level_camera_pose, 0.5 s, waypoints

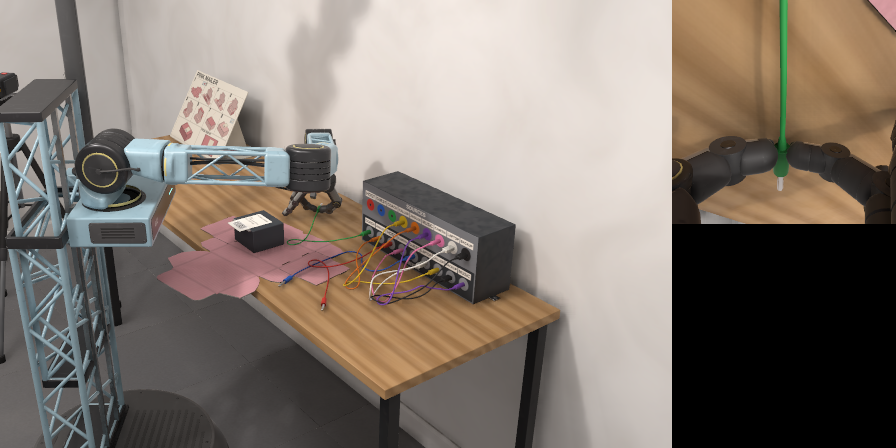R -60 1087 2449, -2 96 28, -98 -8 19, 6, tips 0 -17 157, 30 103 174, 0 12 160, -30 95 176. Base. Camera 1112, 0 42 91, 100 0 0
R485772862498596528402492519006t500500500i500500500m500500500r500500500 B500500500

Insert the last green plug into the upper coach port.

R485766862498596528402492519000t500506498i500505496m500492496r500499501
